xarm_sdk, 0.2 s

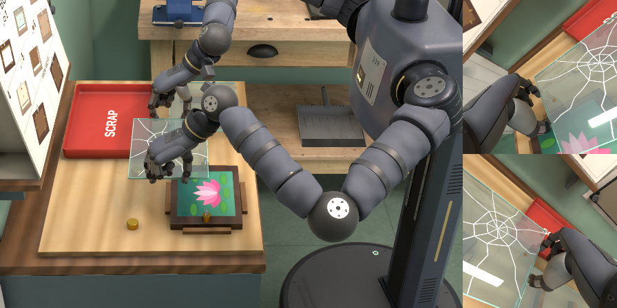R 566 -87 87, -1 0 -100, 99 -15 -1, 32, tips 14 14 124, 15 79 125, 6 43 75, -10 40 66, -22 39 60. L 601 145 87, -1 1 -100, -99 15 1, 33, tips 14 -14 125, 15 -79 125, 6 -44 74, -10 -40 67, -22 -39 60. Base. Camera 755 1415 1092, -18 -79 -59, -98 20 3
right.set_servo_cartesian([565.8, -86.8, 86.6, -179.7, 0.2, 81.1])
right.set_gripper_position(286)
right.move_thumb(14.2, 13.9, 124.5)
right.move_index(15.3, 79.0, 125.1)
right.move_middle(6.3, 43.5, 74.6)
right.move_ring(-9.8, 40.0, 65.8)
right.move_little(-21.6, 38.9, 59.8)
left.set_servo_cartesian([600.8, 145.2, 86.8, 179.6, 0.3, -98.5])
left.set_gripper_position(288)
left.move_thumb(14.3, -13.8, 124.7)
left.move_index(15.2, -79.1, 125.1)
left.move_middle(6.2, -43.6, 74.4)
left.move_ring(-9.9, -40.0, 66.5)
left.move_little(-21.6, -39.3, 59.7)
base.move(0.0, 0.0, 0.0)

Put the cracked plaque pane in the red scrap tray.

right.set_servo_cartesian([593.5, -134.2, 88.4, -179.9, -0.1, 81.4])
right.set_gripper_position(277)
right.move_thumb(19.6, 14.1, 125.1)
right.move_index(16.9, 78.3, 124.9)
right.move_middle(6.3, 43.5, 74.9)
right.move_ring(-9.8, 40.0, 65.6)
right.move_little(-21.4, 38.9, 59.9)
left.set_servo_cartesian([627.4, 90.1, 87.6, 180.0, 0.1, -98.7])
left.set_gripper_position(280)
left.move_thumb(20.7, -14.0, 125.0)
left.move_index(16.5, -79.2, 125.2)
left.move_middle(6.2, -43.4, 75.0)
left.move_ring(-10.8, -40.0, 66.2)
left.move_little(-21.2, -39.6, 59.3)
